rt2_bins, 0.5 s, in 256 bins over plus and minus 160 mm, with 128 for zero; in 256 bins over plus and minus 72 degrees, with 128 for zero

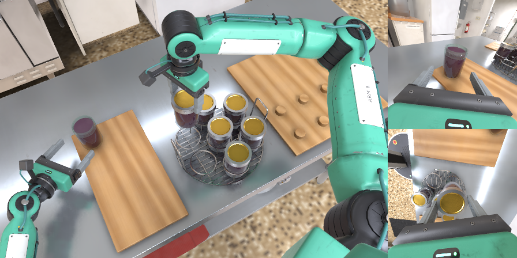R 534 -306 234, 0 1 -100, 100 -4 0, 73. L 745 -53 67, 33 -91 -24, -94 -34 0, 92. Base. Camera 194 31 882, 35 -38 -86, -75 -66 -2

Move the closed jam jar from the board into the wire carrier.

0 128 129 68 128 128 128 108 128 128 128 128 128 128 41 128 128 128
